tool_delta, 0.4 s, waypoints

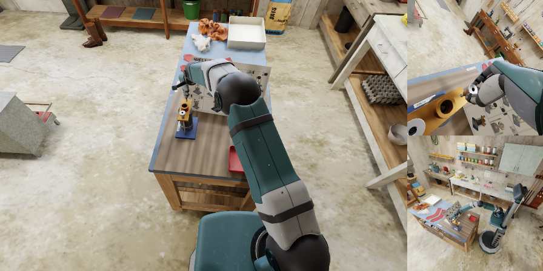R -87 694 720, 0 100 0, -35 0 94, 11, tips 15 29 124, 15 66 125, 6 45 63. Base. Head 6 56. Camera 925, 0 83 56, 100 0 0

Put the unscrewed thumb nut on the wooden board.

R472484484500500500489t501509498i501491497m500500500 B500500500 E500500
